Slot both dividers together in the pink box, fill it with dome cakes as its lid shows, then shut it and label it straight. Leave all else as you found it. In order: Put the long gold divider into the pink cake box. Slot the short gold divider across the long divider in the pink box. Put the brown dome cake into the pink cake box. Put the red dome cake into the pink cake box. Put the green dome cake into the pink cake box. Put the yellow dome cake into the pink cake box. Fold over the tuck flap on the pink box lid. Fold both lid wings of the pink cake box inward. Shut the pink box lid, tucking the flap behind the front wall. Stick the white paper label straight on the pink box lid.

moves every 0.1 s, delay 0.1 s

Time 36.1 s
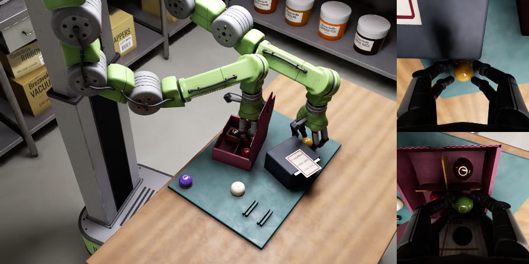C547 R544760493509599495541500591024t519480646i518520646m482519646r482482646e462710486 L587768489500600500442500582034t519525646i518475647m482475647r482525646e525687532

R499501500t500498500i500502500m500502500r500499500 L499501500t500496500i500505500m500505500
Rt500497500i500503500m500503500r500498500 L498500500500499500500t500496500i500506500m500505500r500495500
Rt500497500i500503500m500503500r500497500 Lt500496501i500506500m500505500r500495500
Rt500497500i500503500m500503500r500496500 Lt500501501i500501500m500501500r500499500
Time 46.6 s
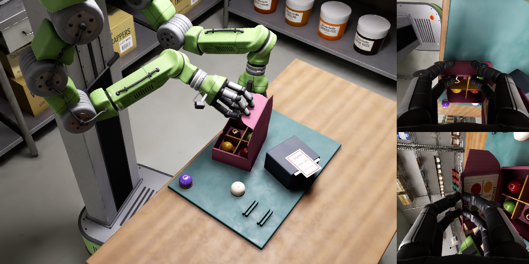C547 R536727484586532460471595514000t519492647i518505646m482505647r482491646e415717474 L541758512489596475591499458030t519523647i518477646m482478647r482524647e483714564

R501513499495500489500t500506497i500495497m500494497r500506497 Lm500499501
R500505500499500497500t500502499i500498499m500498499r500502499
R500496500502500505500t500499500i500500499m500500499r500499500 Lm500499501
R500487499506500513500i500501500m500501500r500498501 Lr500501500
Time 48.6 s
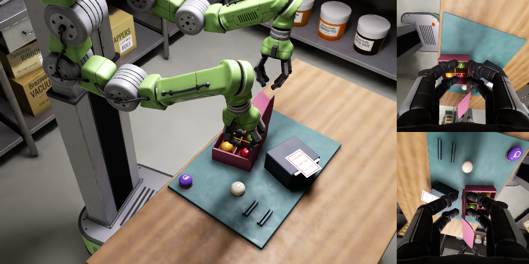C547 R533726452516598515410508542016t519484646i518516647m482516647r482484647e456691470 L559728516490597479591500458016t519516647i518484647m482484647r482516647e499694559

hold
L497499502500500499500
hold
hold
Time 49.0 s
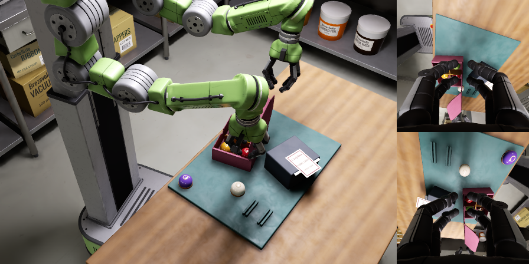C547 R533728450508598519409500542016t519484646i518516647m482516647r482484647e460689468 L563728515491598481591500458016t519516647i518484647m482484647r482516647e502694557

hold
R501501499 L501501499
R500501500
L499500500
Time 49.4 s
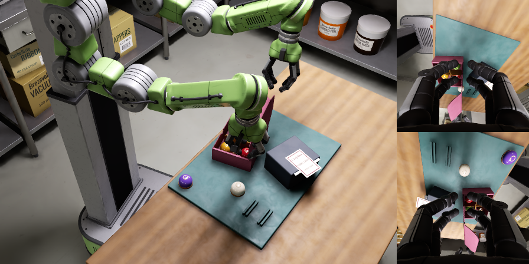C547 R533729450508598519409500542016t519484646i518516647m482516647r482484647e460689468 L563729515491598481591500458016t519516647i518484647m482484647r482516647e503694556

hold
R499499501
hold
R500501501 L498503499500499500500
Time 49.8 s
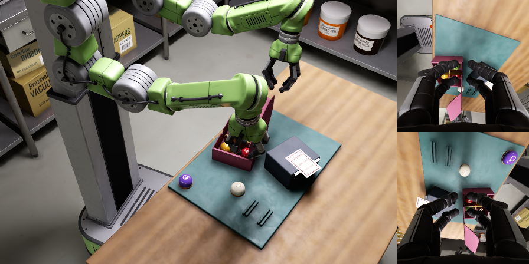C547 R533729450509598519409500542016t519484646i518516647m482516647r482484647e460689468 L563729515491598481591500458016t519516647i518484647m482484647r482516647e503694556

R500503502 L495509495
R500506505 L493515491500499500500e495507498
R501510508 L493516490e494504498
R502512509500501500500 L495513492t500495500i500505500m500505500r500496500e496503498
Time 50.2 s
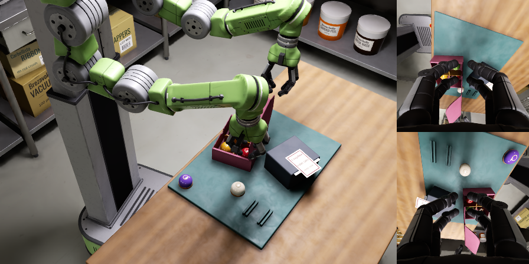C547 R534730451508598519409500542016t519484646i518516647m482516647r482484647e460690468 L562732513491598481591500459016t519516647i518484647m482484647r482516647e501696556

R502513509 L496508495t500494500i500506500r500495500
R502511508t500504500i500496500m500495500r500504500 L498503498t500494500i500506500m500505500r500495500
R502506505i500495500m500494500r500505500 Lt500494500i500506500m500505500r500495500
R500502502t500504500r500505500 Lt500494500i500506500m500505500r500495500
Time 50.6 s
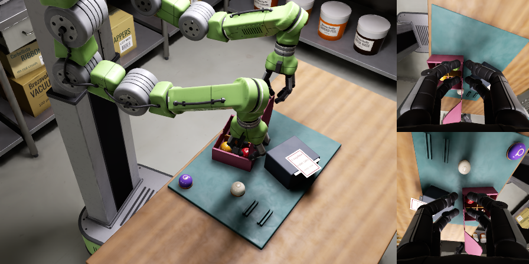C547 R535735454508598519409500543015t519485646i518515647m482515647r482485647e460694469 L561736510491598481591500459006t519510647i518489647m482488647r482512647e500697556

R499500501t500504500i500495500m500494500r500505500 Li500506500m500505500r500495500
Rt500504500i500495500m500494500r500505500 Lt500499499i500502499
Rt500504500i500495500m500494500r500505500 Lt500495498i500507497m500506498r500495498
Rt500504500i500495500r500505500 Lm500505497r500495497
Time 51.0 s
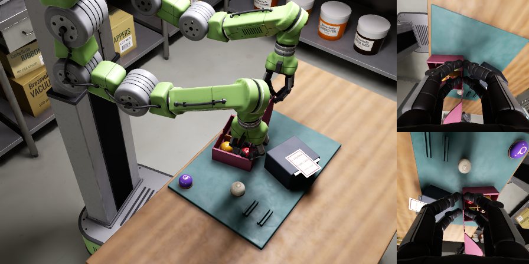C547 R536736455508598519409500542003t519490646i518509647m482508647r482491647e460695469 L561736510491598481591500459000t519506647i518493648m482492647r482508647e500698556

Rt500504500i500496500m500499499r500501500
Rt500502499i500496498m500493497r500505497 Lt500496498
R498499501t500503498i500493496m500490495r500508496 L498498501
R497499501t500502498i500495497m500492497r500506497
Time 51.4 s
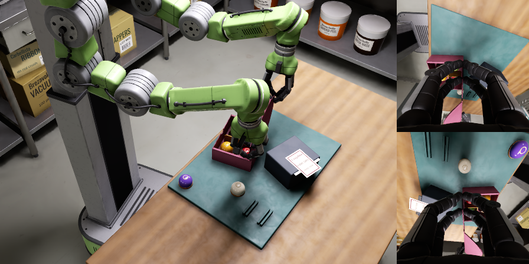C547 R536736455508598519409500542000t519493647i518506647m482507647r482492647e460695469 L561736510491598481591500459000t519505647i518493647m482493646r482507646e500698556

Rt500502499i500496498m500493497 L498498501t500497498i500505497
hold
hold
R496499502500513499500 L496499501500487500500i500505498
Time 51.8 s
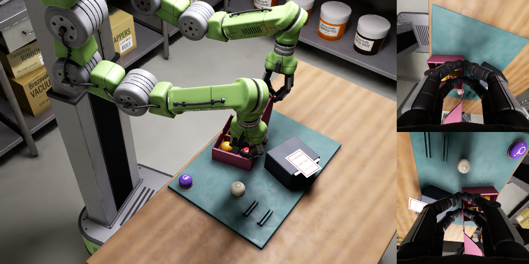C547 R535736455509598519409500542000t519493646i518506646m482506647r482492647e460695469 L560736510492598481591500459000t519506646i518493646m482493646r482507646e500697556

R494499504500527500500 L493499502500473500500
R490499506500536500500 L489499503500464500500
R489499508500539500500 L487499503500461500500i500505498
R489500510500540500500 L485500501500460500500t500497499
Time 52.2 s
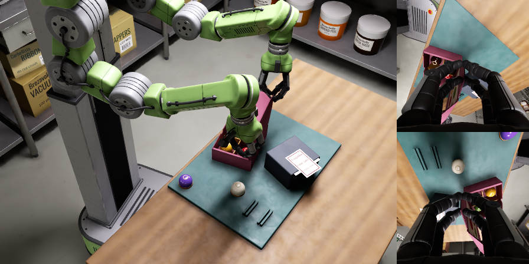C547 R533736456515598514432500573000t519493646i518506646m482506647r482492647e456699472 L558736511499598479600500496000t519505646i518493647m482493646r482508646e495699558

R490500512500539500500 L484500500500462499500
R491501513500535498500 L484500498499466498500
R491501515500528496500e479510510 L483501497498472497500t500498498i500504498
R491501516499518495500 L482501496497482496500
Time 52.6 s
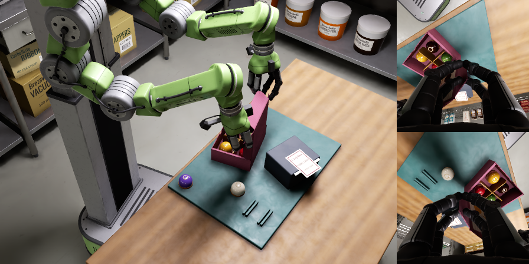C547 R529736461522597503478502598000t519493646i518506646m482506647r482490647e448706476 L552736511512597481588498547000t519506647i518493647m482493646r482509647e485700562

R491502517498510494500 L482502496496490494500
R491504517497506492500 L481504495495495492500
R492506517496504489500 L481506494495496490500
R492508516495503487500 L482508495494497488500
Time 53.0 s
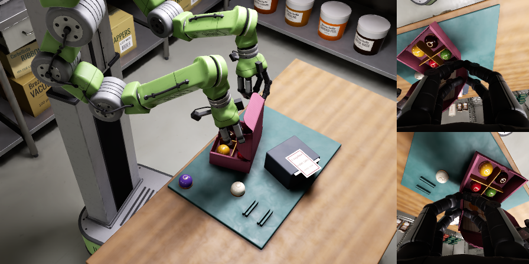C547 R526737467532595496494507600000t519493646i518506646m482505647r482490647e439710480 L546737509524594478580493560000t519506646i518493646m482494646r482510647e475703567

R491510515494502485500 L483510497493498486500
R489512513493501484500 L483512500492499484500
R486514510493500483500 L483514503492500483500
R485517508492500482500 L484518506492501482500
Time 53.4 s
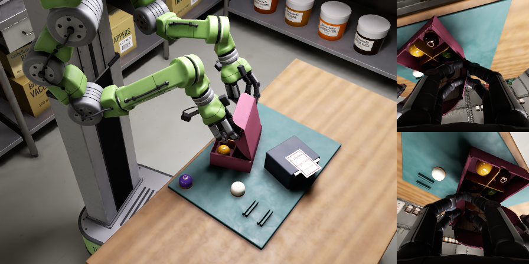C547 R523741472551585486499517599000t519493646i518506646m482505647r482488648e422716481 L539741508544585470575484564000t519506646i518493646m482495645r482510647e463708579

R485519508492499482500 L485520507492501482500
R487519506492499483500t500500499i500500499m500498498r500507497 L488520507493501483500
R490517504494499486500t500496500i500505500m500505499r500501498 L491519507494501486500
R495512502496499492500t500493500i500509500m500509500r500497499 L495513504497501492500
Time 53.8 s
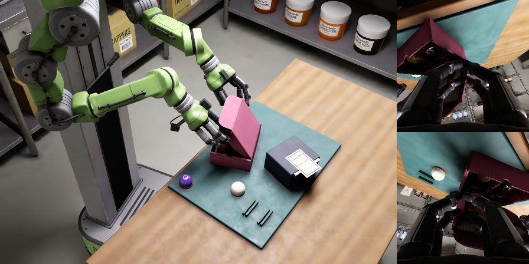C547 R518747474568570478504526597000t519492646i518506646m482505647r482488648e401717477 L535746511561570462571474566000t519506646i518493646m482495645r482510647e452710596

R499507500i500508501m500510501 L498507501499500497500
Rr500497500
Rm500503500 L500503500
R500500500
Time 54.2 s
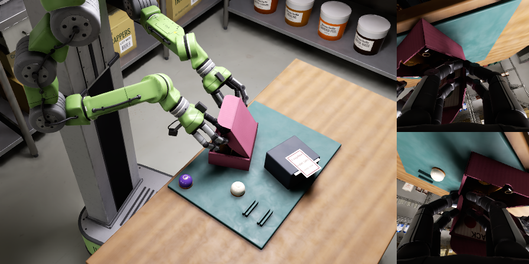C547 R517750475573564476506529596012t519486646i518514647m482515647r482484647e396716475 L534749511566564459569471567000t519506646i518493646m482495645r482510647e451709601

hold
Rr500501499
R501498498500497500500
R503495495499494500500r500502499
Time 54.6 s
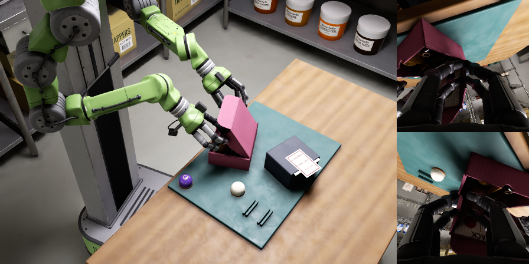C547 R517750475573564477505529596013t519486646i518514647m482515646r482483647e396716475 L534749512566564459569471567000t519506646i518493646m482495645r482510647e450709601

R505493493499491500500 Lt500498499
R505492492499490500500r500502500
R505491492498490500500t500504500i500495500m500496500r500499500
R505491492498490500500
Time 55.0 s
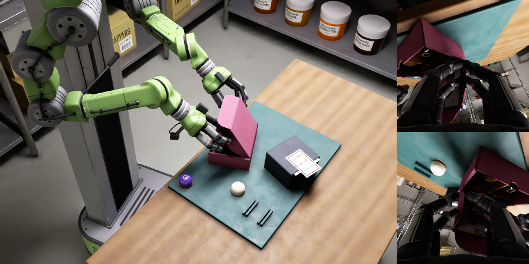C547 R519747472575564485493530595013t519486646i518514647m482515646r482484647e395715480 L534749512566564459569471567000t519506646i518493646m482495645r482510647e450709601

R504493493499492500500t500504500i500495500m500496500
Rt500504500i500494500m500495500
Rt500504500i500495500
R500500500500499500500t500504500i500495499m500495500
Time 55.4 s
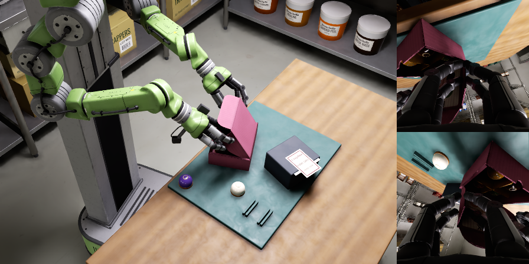C547 R520745470576564491485531594001t519491646i518509647m482510646r482483646e397715485 L534749512566564459569471567000t519506646i518493646m482495645r482509647e450709601

Rt500504500i500496499m500495500
Rt500502499i500494498m500496499r500504499
Rt500506497i500487495m500491496r500512497
Rt500503498i500492497m500497498r500506498
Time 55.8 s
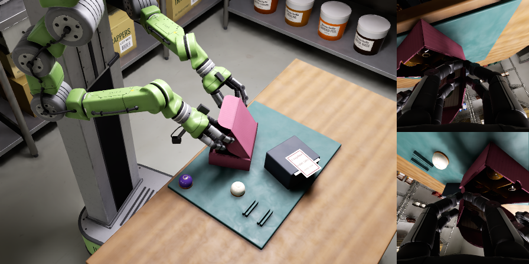C547 R520745470576564492484531594000t519493646i518506647m482505646r482484646e397716485 L534749511566564459569471567000t519506646i518493646m482495645r482509647e450709601

Rt500503499
R501500500r500504499
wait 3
L499501500t500499499i500502499m500501500r500494498
L499499501t500503500i500497500m500497501r500499499
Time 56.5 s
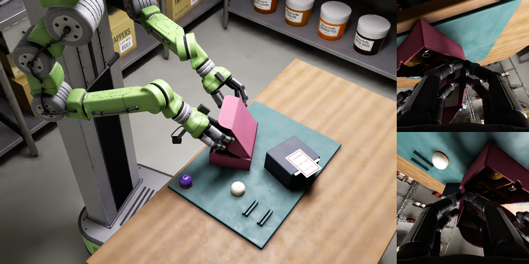C547 R520745470576564492484531594000t519493646i518506647m482502645r482485646e397716485 L534749511566564459569471567000t519506646i518493646m482495645r482509647e450709601

Lt500508501i500492501m500493501r500503500
L499499500t500509501i500491501m500492501r500504500
Ri500493497 L497498501503500501500t500506501r500504500e503503500
Rt500503499e500501500 L495496504505499502500t500502500i500497500e505505500
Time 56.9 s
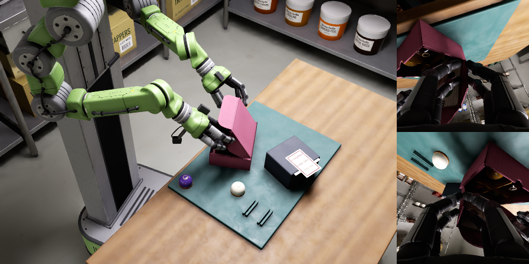C547 R520744470576564492484531594000t519493646i518506647m482502645r482485646e397716485 L533748512565564460569471567010t519513646i518488647m482489646r482513647e451709602

L494494506506499502500r500501500e506503500
Ri500494497 L493494506507499502500t500498500i500503500m500503500r500497500e506501500
Rt500502498 L493494506507499502500t500496500i500505500m500505500r500495500e507501500
L494494505506499502500t500496500m500505500r500494500e507503499
